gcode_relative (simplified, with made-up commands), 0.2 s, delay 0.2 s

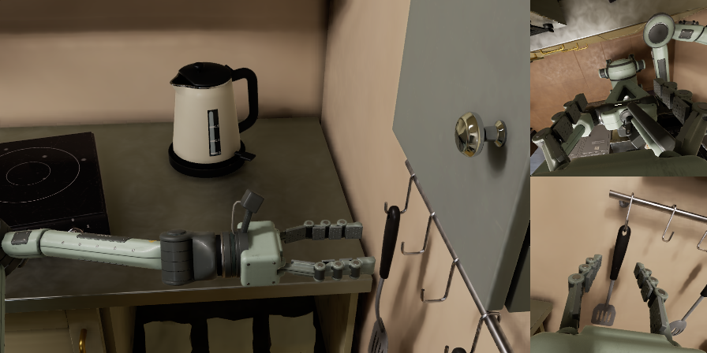R 277 -691 247, 1 -100 -1, -100 -1 1, 63. L 333 -2 365, 0 0 -100, 0 -100 0, 116. Camera -414 -486 842, 82 -9 -56, -10 -99 2

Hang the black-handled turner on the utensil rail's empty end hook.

T1 G91 G1 X-0.2 Y22.7 Z0.3
T2 G91 G1 X0.0 Y-0.1 Z0.0
